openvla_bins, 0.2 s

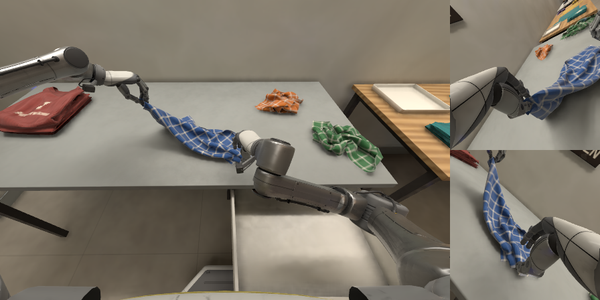R 57 10 635, -9 42 90, -31 -87 38, 40, tips 14 22 134, 25 79 135, 7 79 135, -12 79 132. L -331 -198 677, 19 52 83, -74 63 -23, 0, tips 18 -44 133, 25 -60 135, 6 -59 135, -11 -55 131. Base. Head 0 49. Camera 1366, 0 -66 -75

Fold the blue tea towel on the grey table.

109 124 141 133 115 116 99 128 128 128 128 128 128 128 128 128 128 128 128 128 128 128 128 128 128 0 128 128 128 128 128 128 128 128 128 128 128 128 128 128 128 128 128
